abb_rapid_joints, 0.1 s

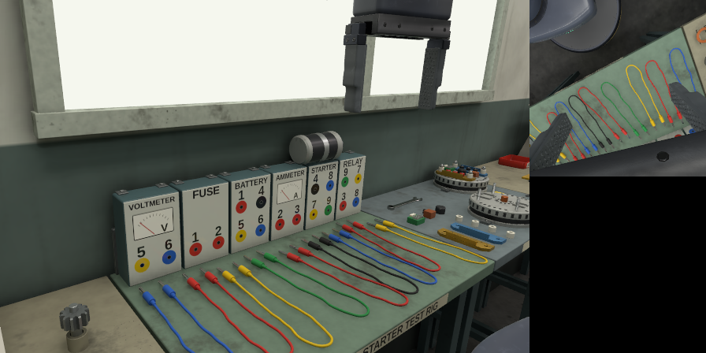R joints -40 -1 91 0 90 40, 287 195 381, 0 0 -100, 0 100 0, 110. Torso joints 535. Base. Camera -78 557 423, 85 -44 -28, -45 -89 3
MoveAbsJ [-40.5,-1.2,91.0,0.0,90.2,40.4], vmax, fine, tool0;
g_MoveTo 110.0;
Set_torso [535.2];
Set_base [0.0,0.0,0.0];

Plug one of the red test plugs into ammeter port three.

MoveAbsJ [-40.6,-1.2,90.9,0.0,90.3,40.5], vmax, fine, tool0;
Set_torso [509.7];
Set_base [0.0,0.1,0.0];
